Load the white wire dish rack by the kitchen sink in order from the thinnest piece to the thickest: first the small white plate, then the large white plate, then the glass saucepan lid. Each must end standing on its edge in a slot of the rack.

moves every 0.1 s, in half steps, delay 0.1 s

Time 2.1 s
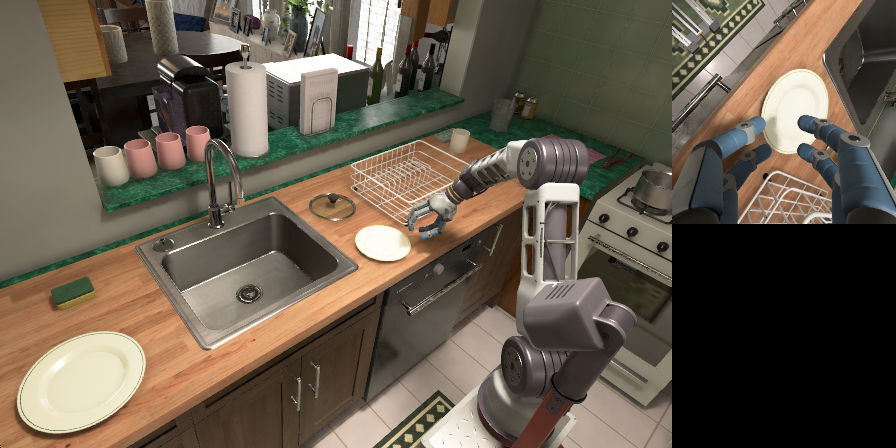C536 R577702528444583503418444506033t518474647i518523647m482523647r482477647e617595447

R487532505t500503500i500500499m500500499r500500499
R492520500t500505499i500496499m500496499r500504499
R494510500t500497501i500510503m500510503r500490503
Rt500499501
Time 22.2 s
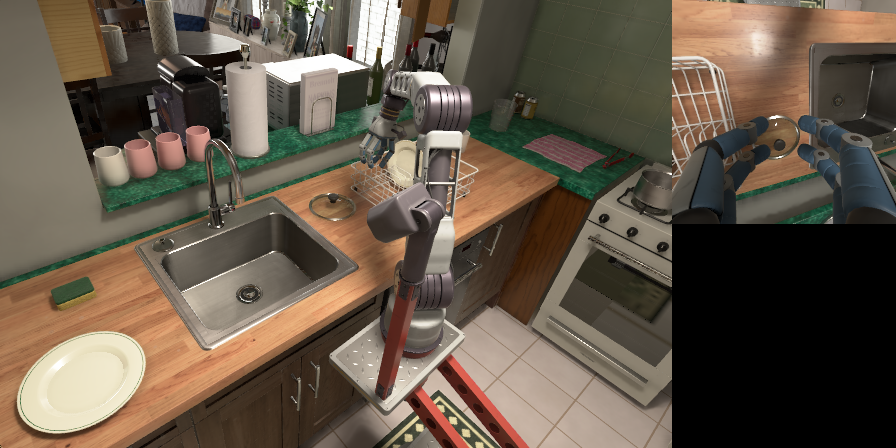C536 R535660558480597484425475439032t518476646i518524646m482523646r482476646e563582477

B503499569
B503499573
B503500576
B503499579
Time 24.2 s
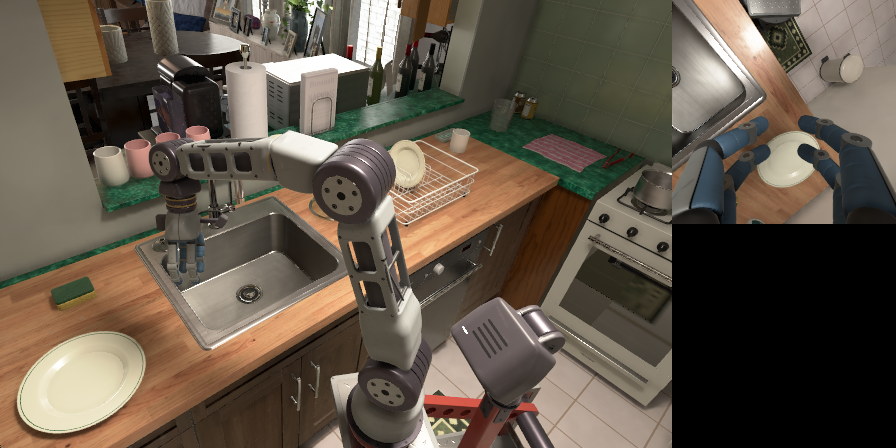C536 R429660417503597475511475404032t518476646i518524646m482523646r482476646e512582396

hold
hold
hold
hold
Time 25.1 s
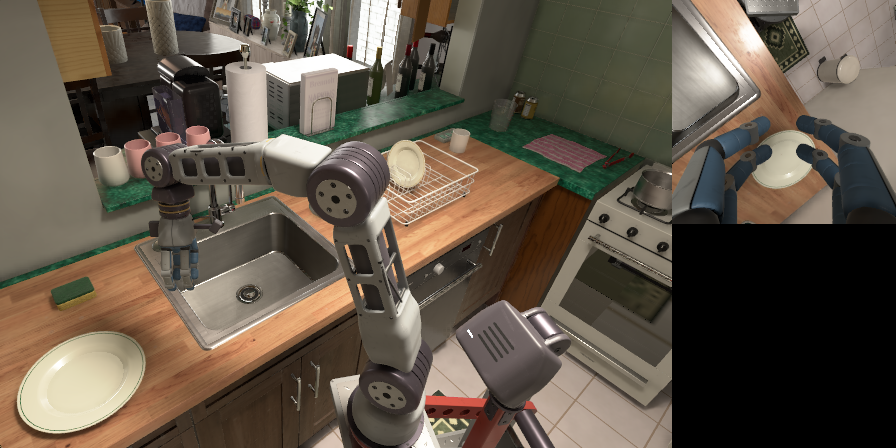C536 R426662415503596473512473405025t518479646i518520645m482520645r482479646e510583395

R439550515488508498500t500499500i500503501m500503501r500498501
R428558518485508500500i500502501m500502501
R423562519485508500500t500499501
R423562519485510500500
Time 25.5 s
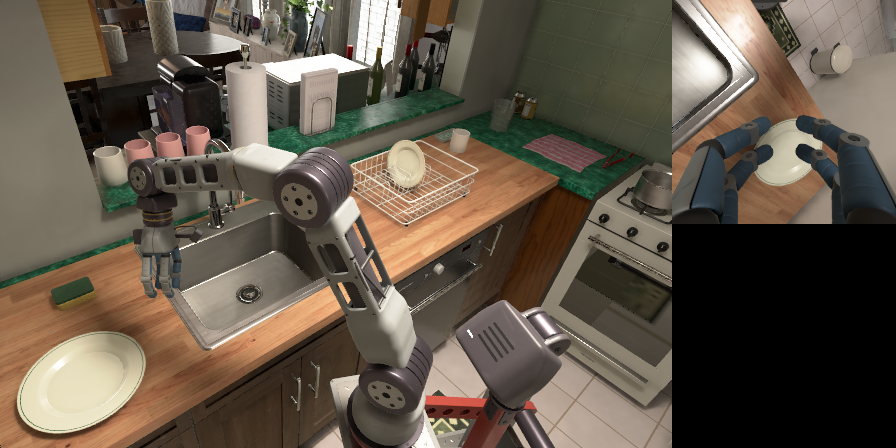C536 R412673418502593464506464407027t518478646i518522646m482521646r482479646e496590402

R425562519485510500500
R425562519485510500500
R423562519485510502500
R423562519487510502500
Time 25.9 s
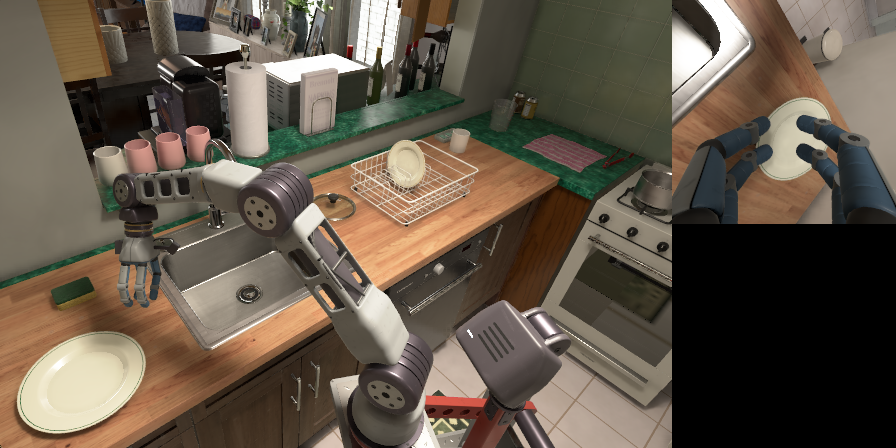C536 R395687422500589454499454411028t518478647i518522647m482522646r482478646e479603411

R428560518487510502500
R433560513487508502500
R446560507489506501500
R461558499493504502500
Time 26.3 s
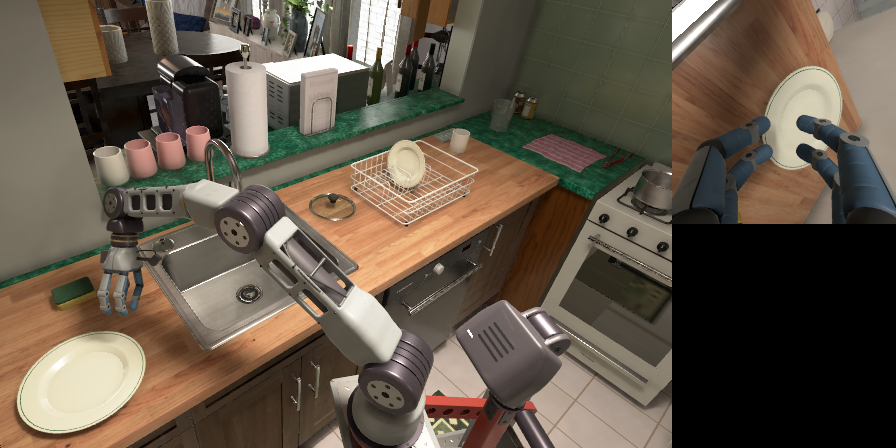C536 R380700425497583445494445417028t518478647i518522647m482522646r482478646e465621419

R478546491496504501500
R489536488
R497526491
R500516494
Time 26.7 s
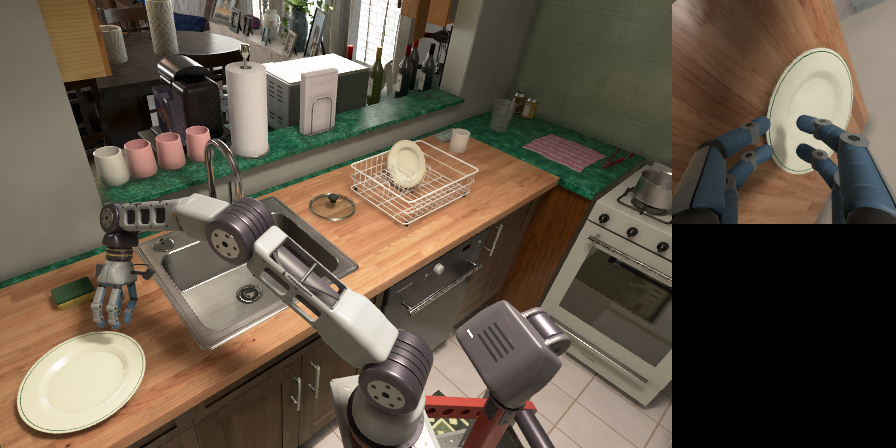C536 R375709423496582443493443418028t518478647i518522647m482522646r482478646e460630421

R501508498
hold
R500500500
hold
hold
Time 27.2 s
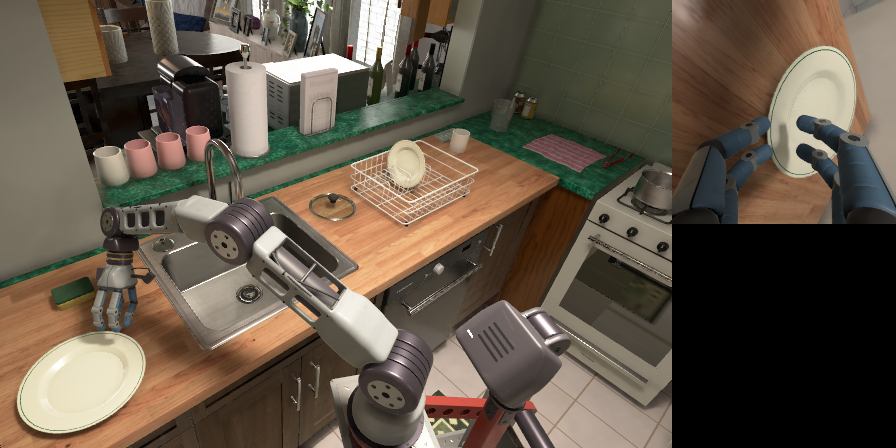C536 R375711423496582443493443418028t518478647i518522647m482522646r482478646e459630420

R496502501
R489506503499500502500
R483514501
R483520501
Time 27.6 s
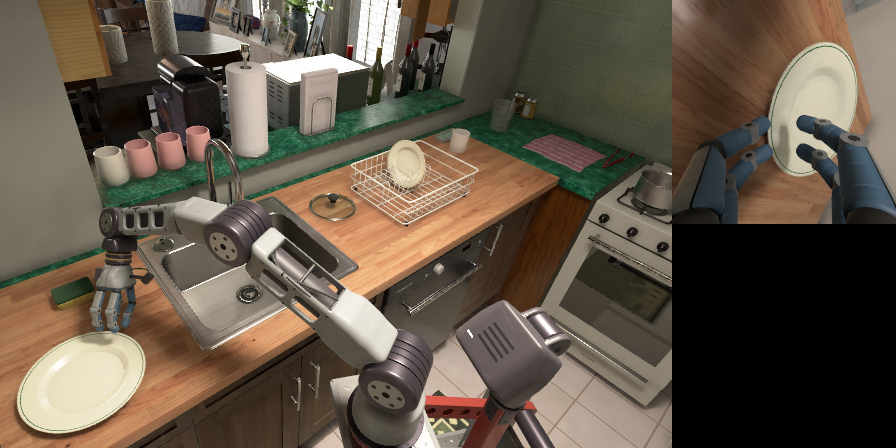C536 R374712423495582443493442419028t518478647i518522647m482522646r482478646e459631421

R487526496
R492528491
R495524488
R498518487
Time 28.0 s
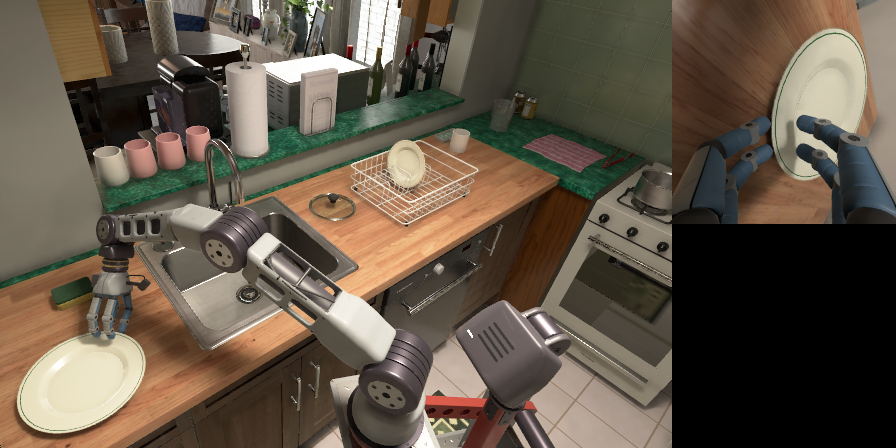C536 R371717422495582443493442419028t518478647i518522647m482522646r482478646e456636421

R499510483
R499504483
R500502487
R500502492
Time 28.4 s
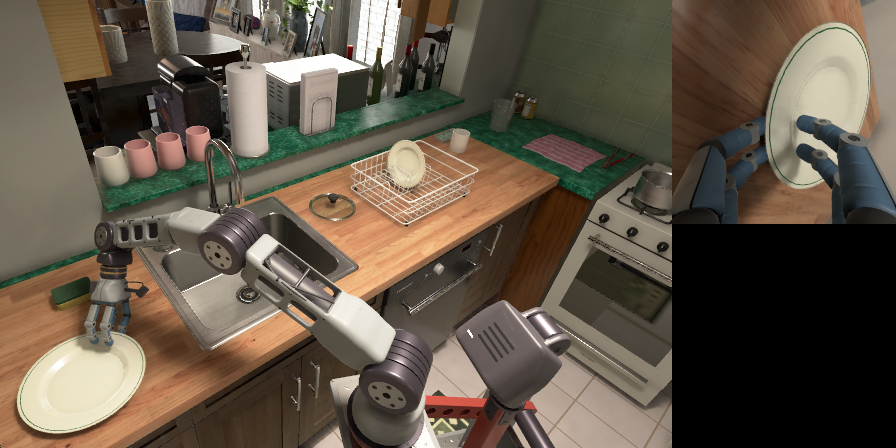C536 R371719418495582443493442418028t518478647i518522647m482522646r482478646e455636419

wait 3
Ri500497500m500497500r500503500
Ri500495500m500495500r500504500
Rr500504500
Ri500495500m500495500r500504500
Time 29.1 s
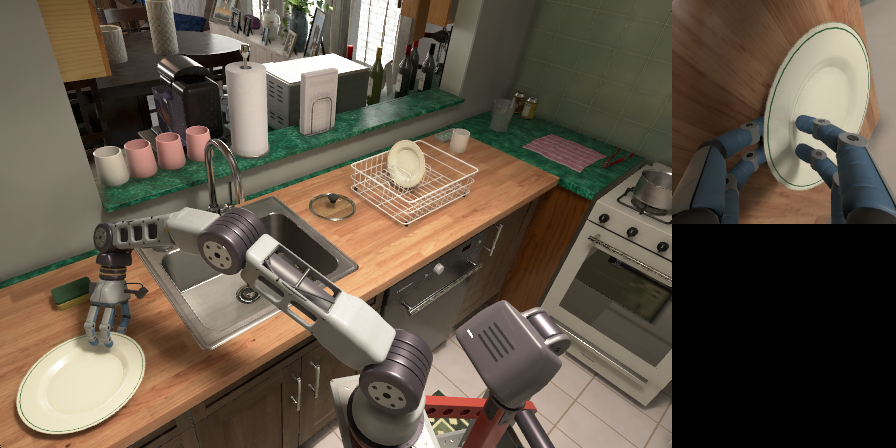C536 R371719418495582443493443418025t518478646i518520647m482520647r482480646e455635419

Ri500495500m500495500r500504500
Ri500495500m500495500r500504500
Ri500495500m500495500r500500501
Ri500495500m500495500r500499500
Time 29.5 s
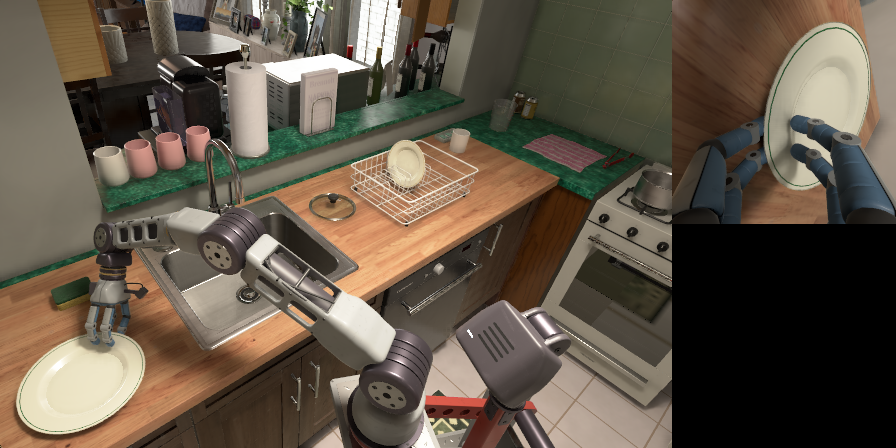C536 R371719418495582443493443418020t518479646i518514647m482514647r482483647e455635419

Ri500495500m500495500
Ri500495500m500495500
Ri500495500m500495500
Rt500501500i500499499m500499499r500502499
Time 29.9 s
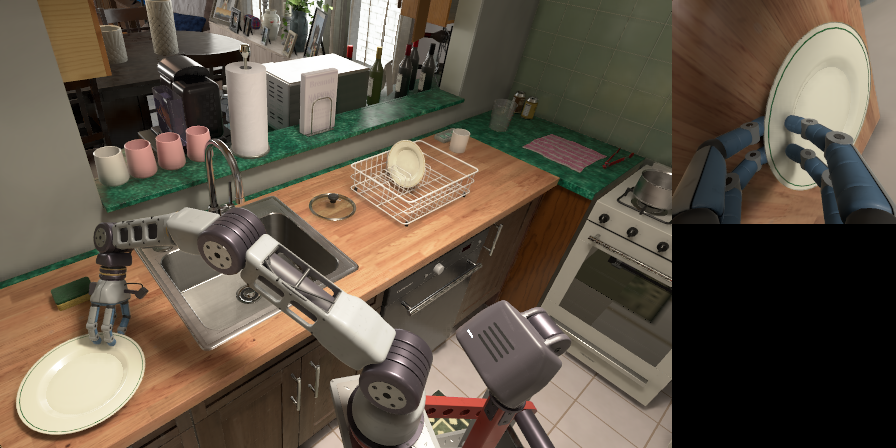C536 R371719418495582443493442419013t518478646i518508647m482508647r482482647e455635419

Rt500506498i500492496m500492496r500510497
Rt500507498i500492496m500491496
Rt500507498i500491496m500490496r500511497
Ri500489495m500489495r500511496
Rt500507498i500488494m500487494r500512495
Rt500508498i500487494m500486494r500513495
Rt500509497i500486493m500485493r500515494
R500498500t500510496i500485493m500484492r500516493
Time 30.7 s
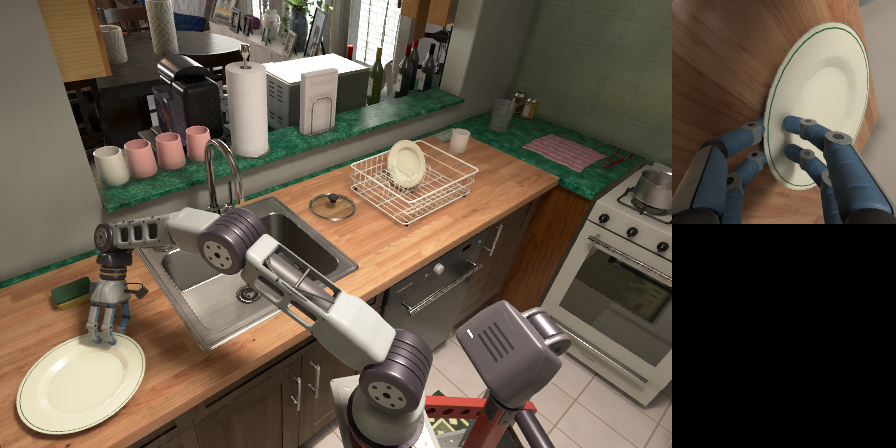C536 R371719418495581442493442419010t518481646i518507646m482508646r482485646e455635419

R498494499i500484492m500483491r500517492
R499482498504500499500t500511496i500483492m500482491r500519492
R499470498t500512496i500482491m500481491r500520491
R499458496506500500500t500513495i500482490m500481490r500521490
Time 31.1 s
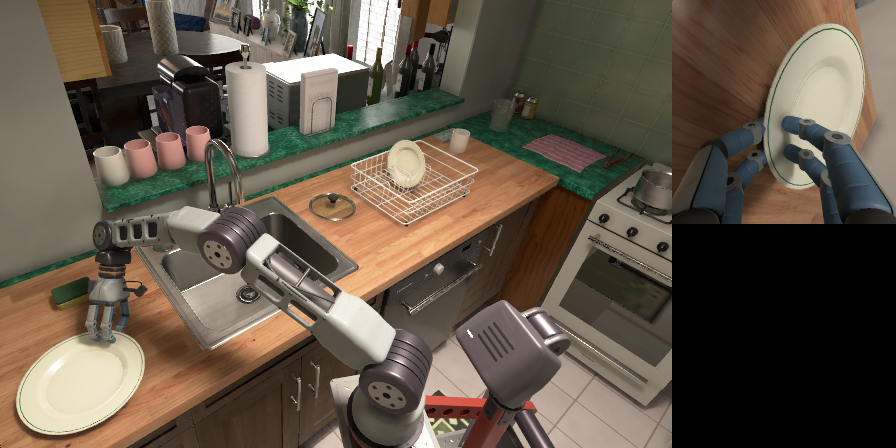C536 R371717417495582442493442419007t518482646i518505645m482506645r482485646e456635419

R500448494508500500500t500513495i500482491m500480490r500522490
R501438490511500499500t500513495i500482490m500480489r500523489
R500430487513500498500t500512495i500481489m500478488r500524488
R497422482517500499500t500512495i500481489m500478487r500525487
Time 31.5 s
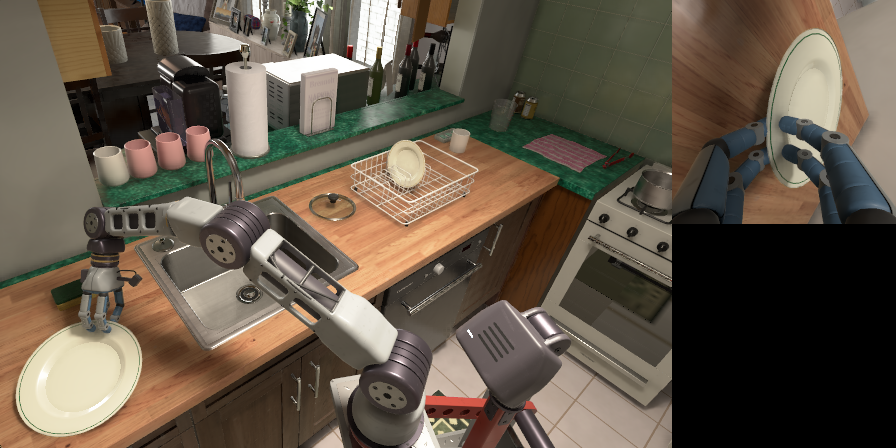C536 R371705416495585447493447416001t518485645i518502644m482504645r482487646e458629416

R496416478519500499500t500513494i500480488m500477486
R498412472523500499500m500476485r500526486
R496414465526500497500t500514494i500479487m500475484r500526486
R496416459530500497500t500514493i500478486m500474483r500527485
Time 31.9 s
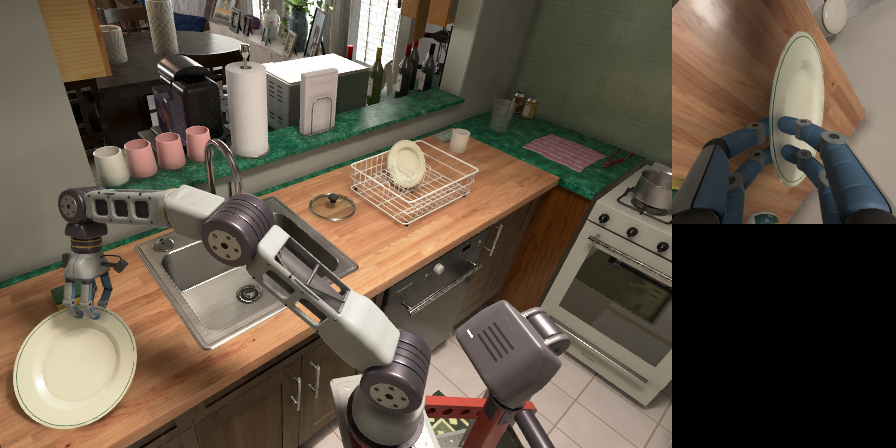C536 R370687411496592460492460409000t518486644i518501644m482504645r482489645e462619408

R496422453535500496500t500515493i500477485m500473482r500527484
R495428446537500496500i500476484m500472481r500528484
R494438444537500496500t500516493i500475483m500471480r500529483
R494446444537500496500t500516492i500474482m500470479r500530482
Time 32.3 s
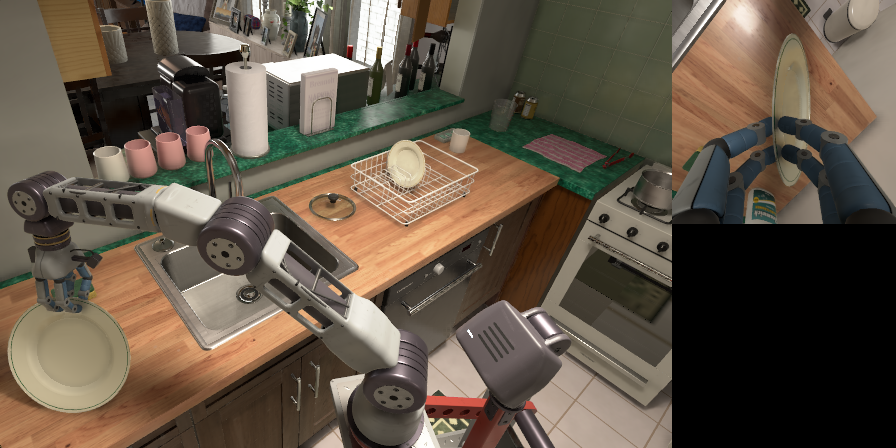C536 R369671401498599485492485402000t518487644i518501644m482504645r482490644e464613396

R495448446534500498500t500517492i500473481m500469478
R500448458528500498500t500517491i500471479m500467476r500531481
R512444474521498498500t500517491i500470478m500466475r500531481
R531444495515496498500t500518491i500468476m500465473r500532480
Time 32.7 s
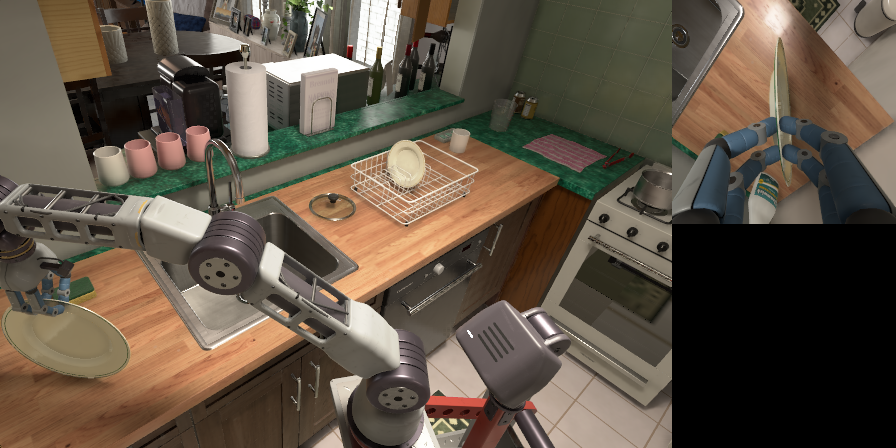C536 R369661391500600508492508401000t518488643i518502645m482504645r482491643e463613384

R552448514509494498500i500468475m500464472r500533479
R571456528504492499500
R586464534502490499500
R595468539500488500500
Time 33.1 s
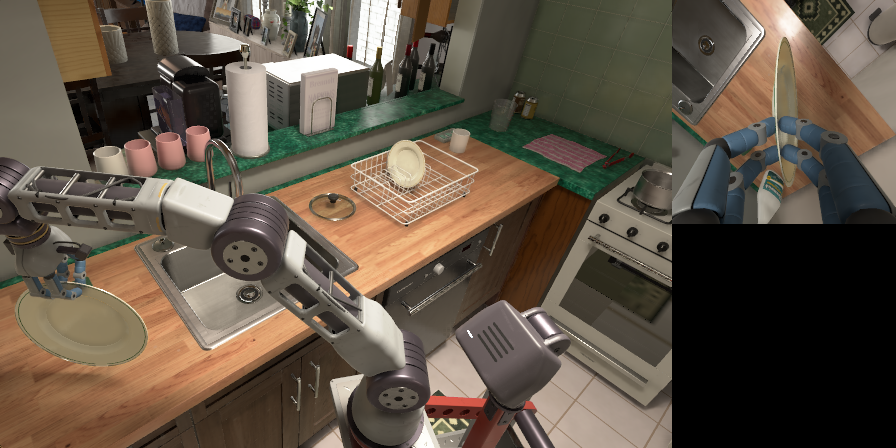C536 R382651395500599514497514401000t518488643i518502644m482504645r482491643e473602383

R597470540500488500500
R599468540502490499500
R597468540502490499500
R597468540501488498500t500519490i500467475m500463471
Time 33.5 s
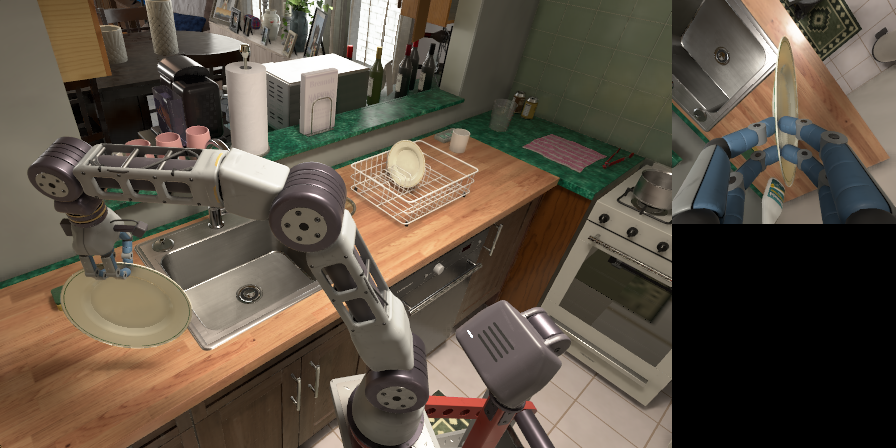C536 R403645404499599515505515401000t518488643i518502644m482504645r482491643e495588385

R597468540501488498500
R597470540502490499500
R597470540502490501500
R597468540502488499500
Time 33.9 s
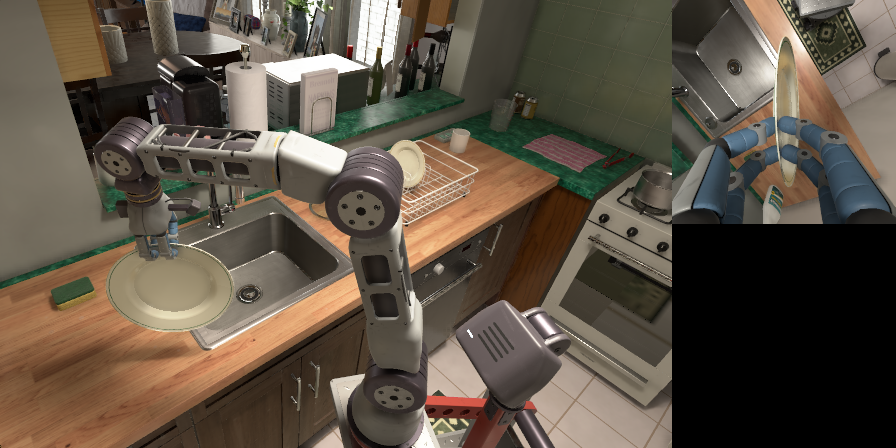C536 R424639413498599516513516402000t518488643i518502644m482504645r482490643e515580385

R597468540502488499500
R591472538501490498500
R582474533501492498500
R561478525502494499500
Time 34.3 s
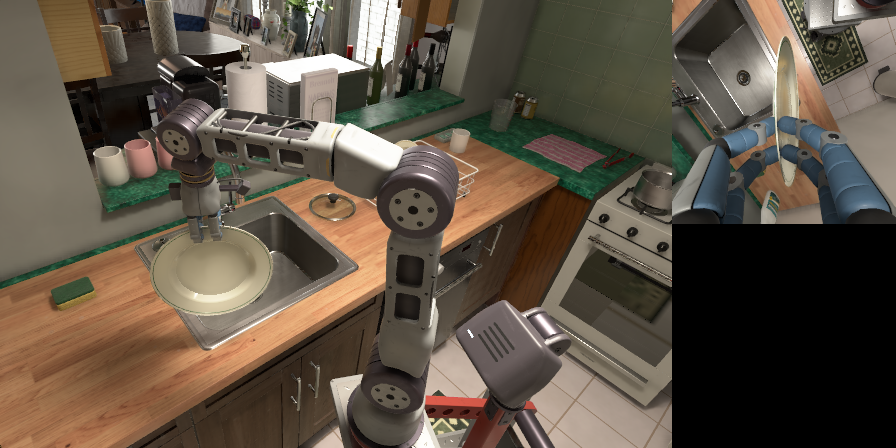C536 R444633422496599516522517404000t518488643i518502644m482504645r482490643e534577383

R541484517502496501500
R520492508
R508494502
hold
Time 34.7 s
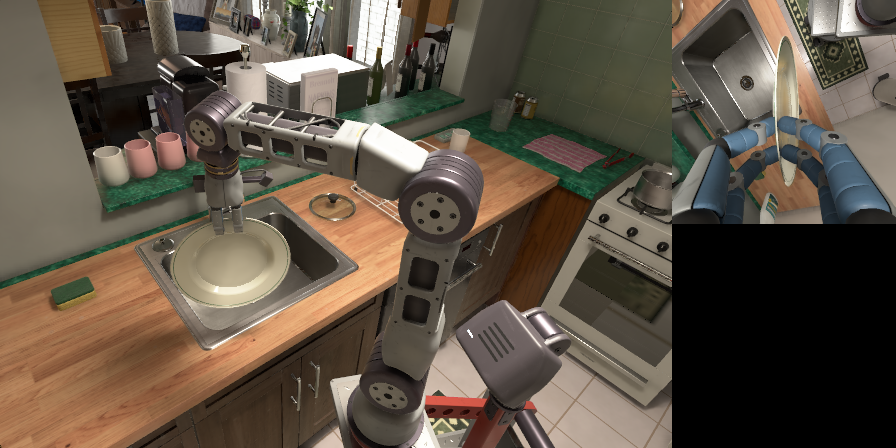C536 R452631425496598517524517405000t518488643i518502644m482504645r482490643e542576380

hold
hold
Rt500518491i500467474m500463470r500533480 B500500498
B500500492
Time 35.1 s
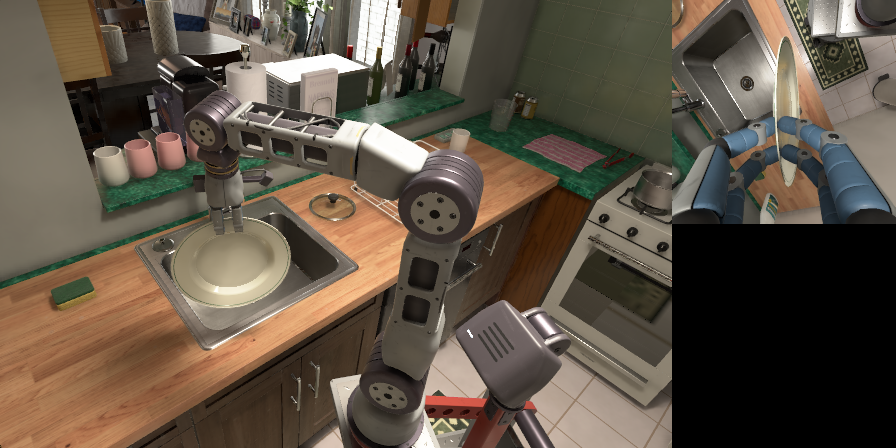C536 R452631425496598517524517404000t518488643i518502644m482504645r482490643e542576380

B500500483
B500500474
B500500465
B500500457
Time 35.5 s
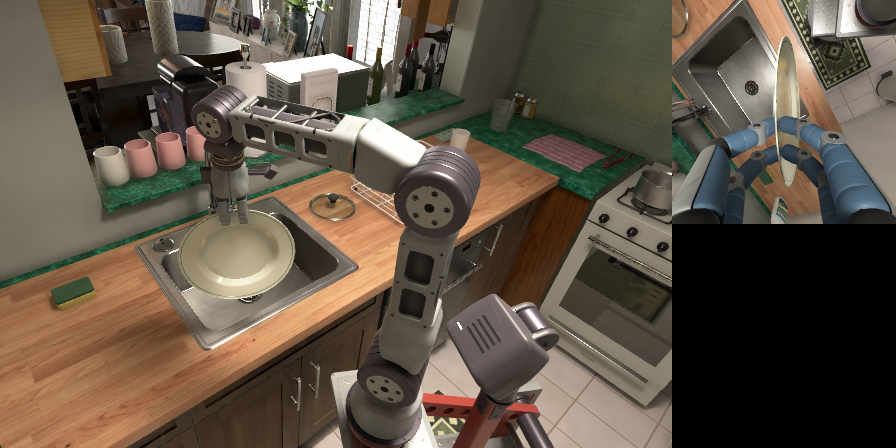C536 R454631434497598517518517403000t518488644i518502644m482504645r482490644e541576383

B500500449
B500500442
B500500436
B500500431
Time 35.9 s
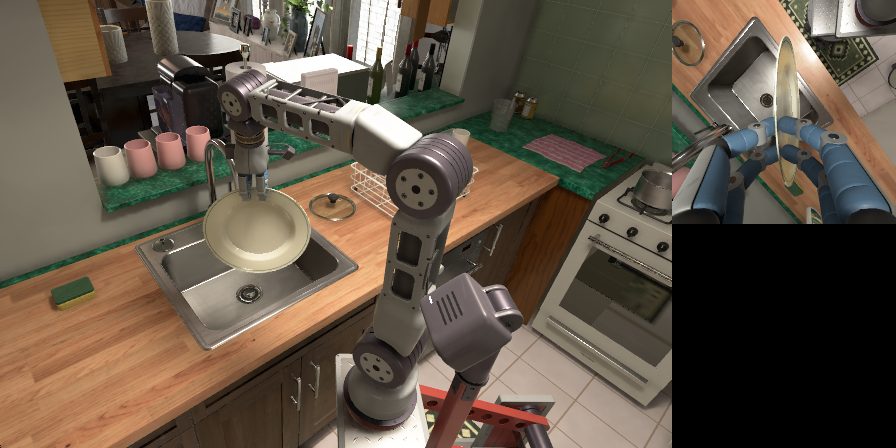C536 R462631459500598517502517402000t518488644i518502644m482504645r482490644e540576394

B500500427
B500500423
B500500420
Rm500463469 B500500419
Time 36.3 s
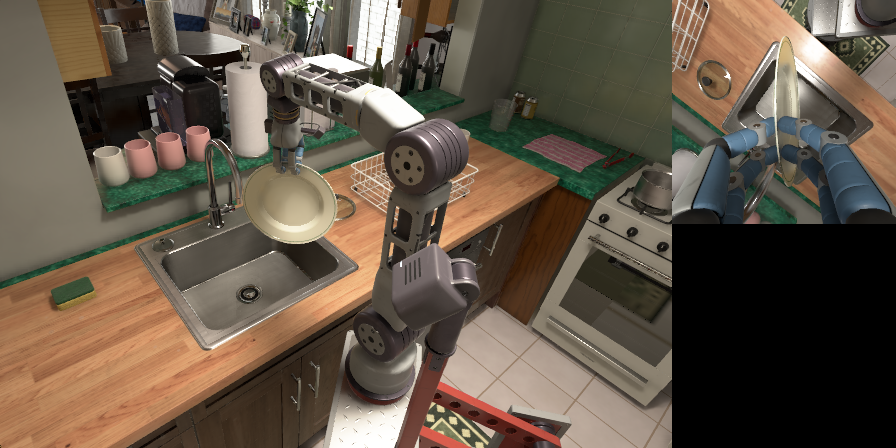C536 R480631492504599517480517404000t518488644i518502644m482504645r482490644e541576410

B500500418
B500500419
B500500420
B500500423
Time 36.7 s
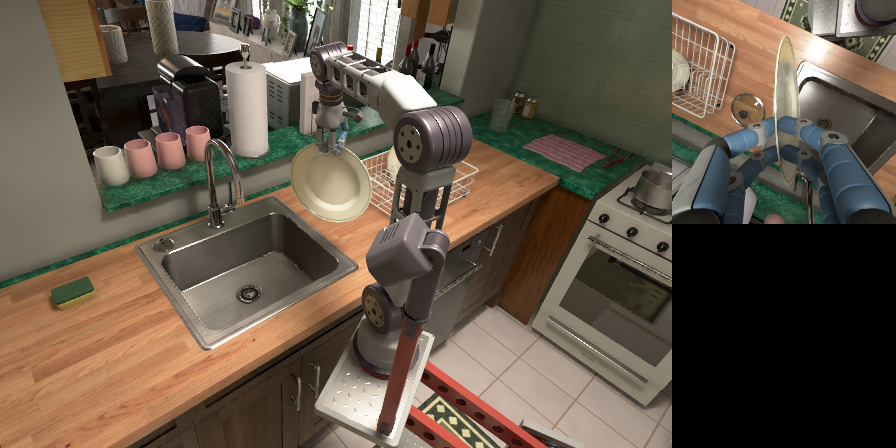C536 R507631521508599515457517411000t518488644i518502644m482504645r482490644e547576427

B500500427
B500500431
B500500436
B500500443
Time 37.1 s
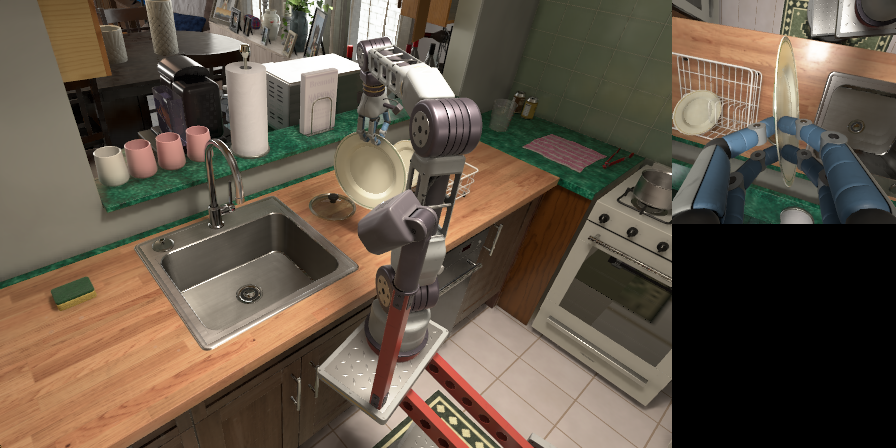C536 R537631541511599513439517423000t518488644i518502644m482504645r482490644e555576440

B500500450
B500500457
B500500465
B500500474
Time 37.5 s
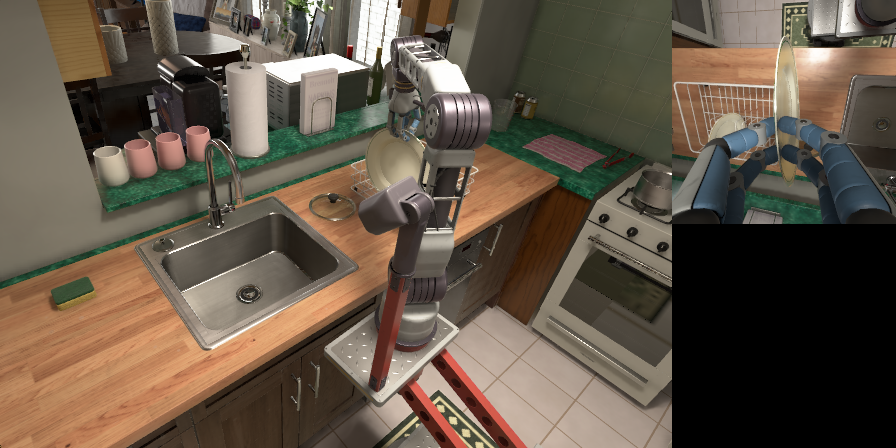C536 R559631550513599512428517433000t518488644i518502644m482504645r482490644e563576449

B500500483
Rm500462468r500532480 B500500492
hold
hold
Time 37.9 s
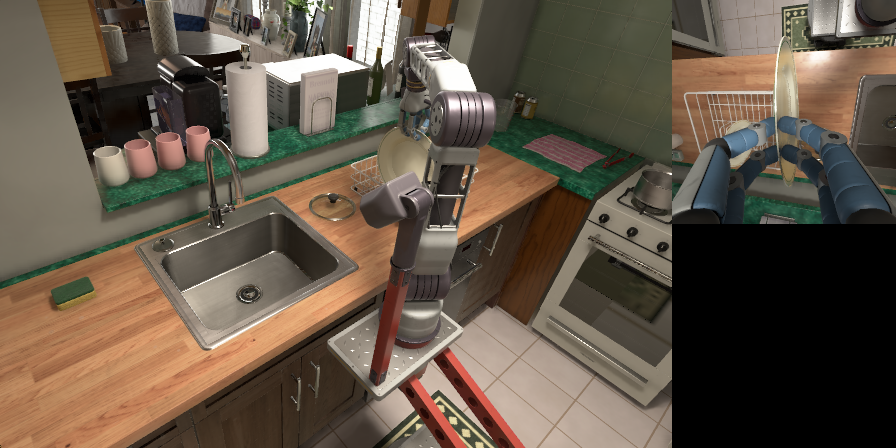C536 R566631552513598511425517436000t518488644i518502644m482504645r482490644e566576451

R500496511
R501496525
R500498547
R500498566
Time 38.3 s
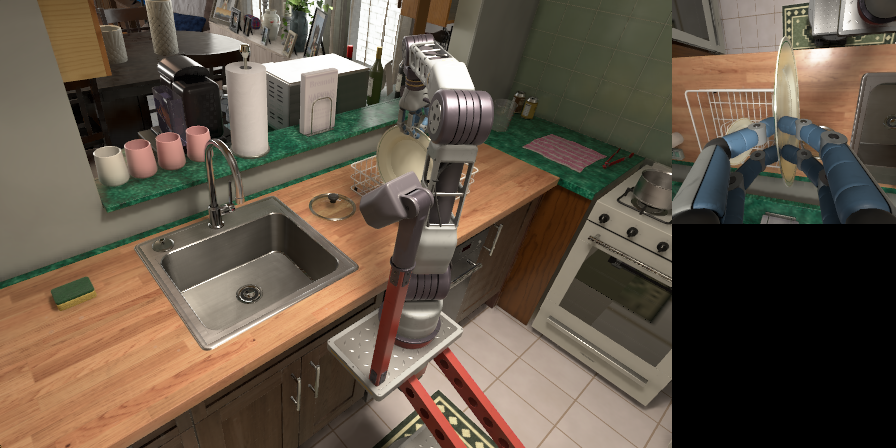C536 R565630556513598511425517436000t518488644i518502644m482503645r482490644e566576454

R501498586
R501496598
R500498602
R498498603500498500500
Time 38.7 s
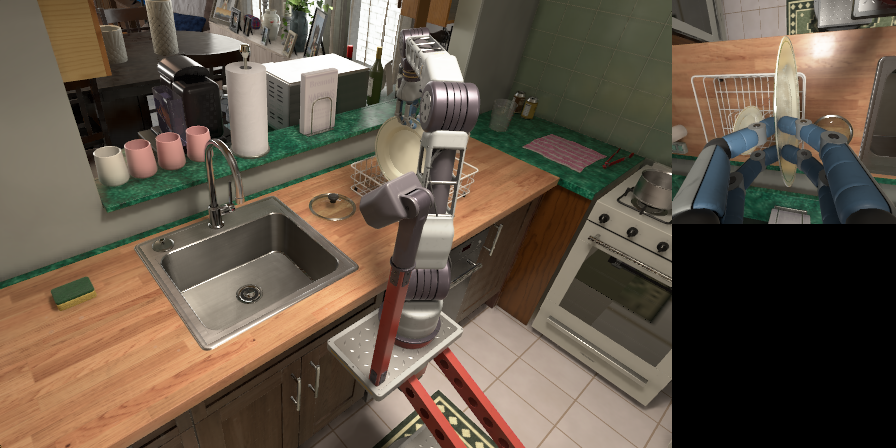C536 R566630575513599511425517436000t518488644i518501644m482503645r482490644e564578472

R500496605
R503498602501500501500t500517492r500532481
R507500592501500501500
R512504583
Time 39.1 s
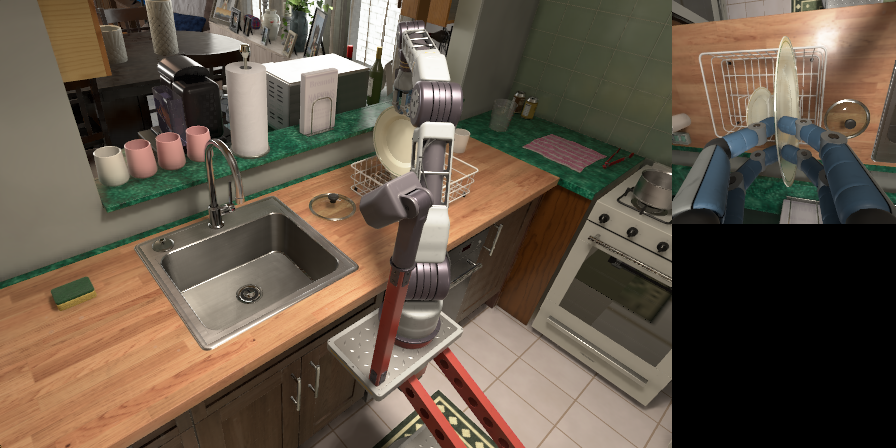C536 R566630598512599510426516435000t518488644i518501644m482503645r482490644e563586496

R519510567
R525514552
R528514537
R526514528
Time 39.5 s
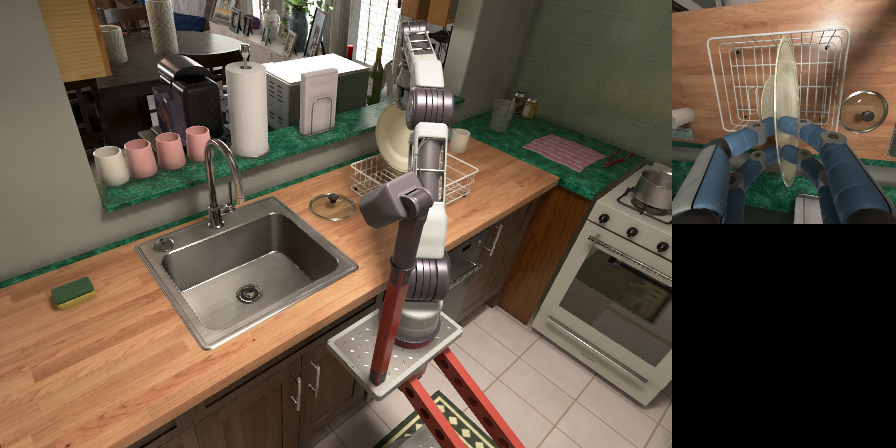C536 R570633611512599511426516435000t518488644i518501644m482503645r482490644e565596512

R520508516
R512504508
R504500504
R501498501
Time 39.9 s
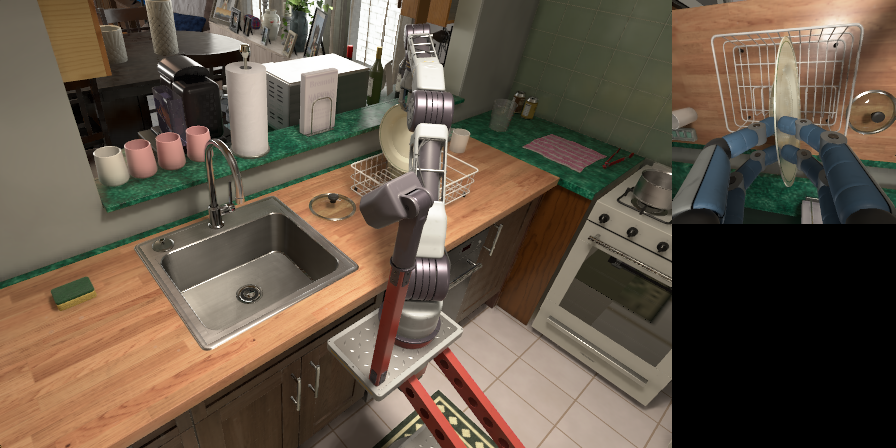C536 R574636615512599511426516435000t518488644i518501644m482503645r482490644e566599517

hold
hold
hold
hold
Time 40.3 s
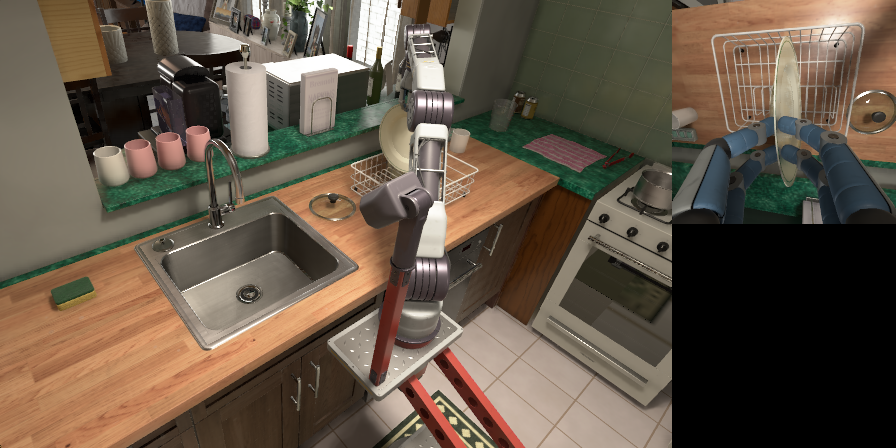C536 R574636615512599511426516435000t518488644i518501644m482503645r482490644e566599517

R501496499
hold
Rm500462467
hold
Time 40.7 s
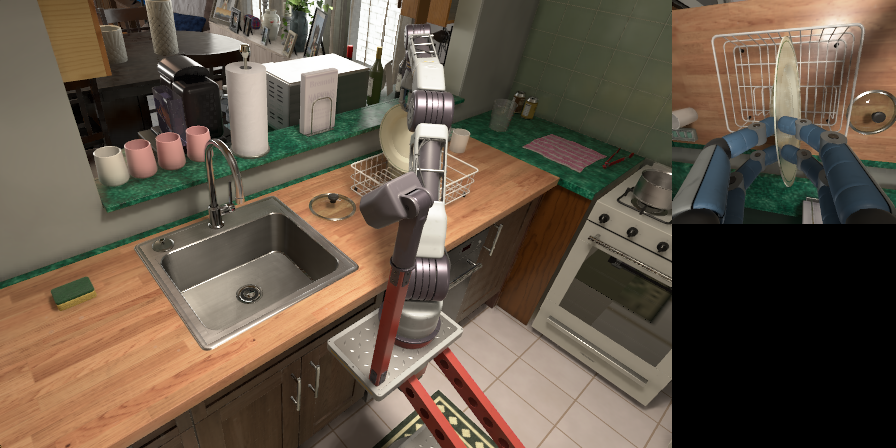C536 R574636615512599511426516435000t518488644i518501644m482503645r482490644e566599517

hold
R499498499500504500500
R497500497500506500500
R496508496501508501500
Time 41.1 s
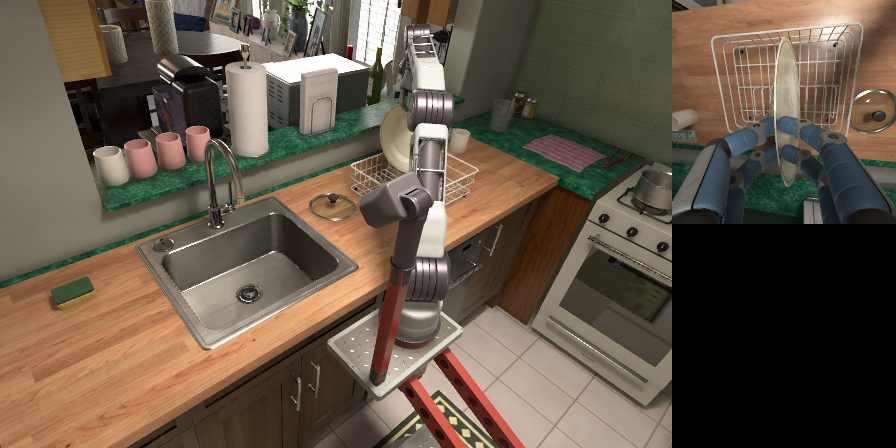C536 R574636615512599511424516437000t518488644i518501644m482503645r482490644e566599517

R494516494501508501500
R494526494500506500500
R494532494
R493536493
